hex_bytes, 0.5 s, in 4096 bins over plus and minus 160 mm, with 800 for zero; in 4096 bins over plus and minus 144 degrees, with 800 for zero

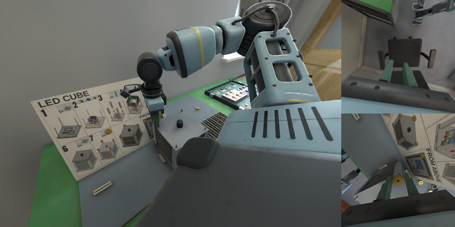R -62 305 339, 0 100 0, -35 0 94, 33. L -395 194 -276, 0 100 0, 65 0 -76, 26. Base. Head -55 38. Camera 1277, 0 62 79, 100 0 0

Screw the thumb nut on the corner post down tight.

7FF8008007FF804565B20800800800800800800C41800800800800800
